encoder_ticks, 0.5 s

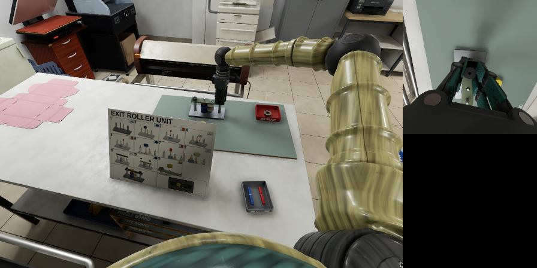R joints 106 50 54 77 106 70 156, 858 -476 113, 0 0 -100, -71 71 0, 21. Torso joints 812. Base. Head -24 46. Camera 124 -34 722, 64 -28 -72, -41 -91 0
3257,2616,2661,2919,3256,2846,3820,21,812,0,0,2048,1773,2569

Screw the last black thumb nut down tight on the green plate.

3256,2616,2661,2919,3256,2845,3826,35,812,0,0,2048,1774,2569
